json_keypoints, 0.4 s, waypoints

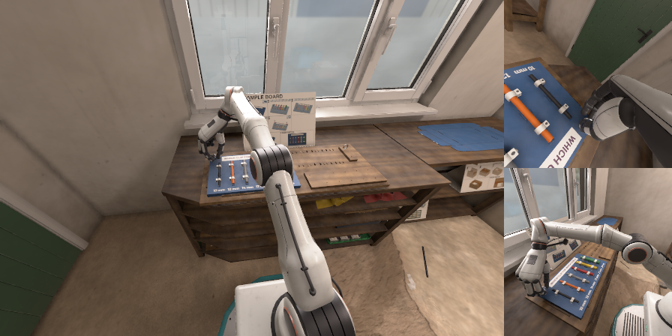R 700 249 62, -1 -1 -100, -29 96 -1, 10, tips 22 52 177, 31 84 178, 7 81 177, -14 57 94, -31 56 84. Base. Head -7 42. Camera 25 147 578, 74 -9 -67, -12 -99 0
{"arm": {"points": [701.0, 250.3, 182.3, 704.4, 234.5, 62.4, 695.8, 263.2, 62.1], "thumb": [22.0, 51.6, 176.8], "index": [30.8, 84.4, 178.5], "middle": [7.1, 81.2, 176.6], "ring": [-14.0, 57.1, 94.0], "little": [-30.7, 55.9, 84.2]}, "base": [0.0, 0.0, 0.000], "head": [-0.122, 0.733]}

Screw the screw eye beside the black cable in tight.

{"arm": {"points": [701.0, 250.5, 182.2, 702.9, 239.5, 62.4, 697.2, 258.6, 62.2], "thumb": [23.8, 72.0, 171.5], "index": [30.0, 84.6, 178.5], "middle": [5.8, 71.6, 172.5], "ring": [-14.0, 57.2, 94.1], "little": [-30.4, 55.9, 84.2]}, "base": [-0.1, 0.0, 0.000], "head": [-0.122, 0.732]}
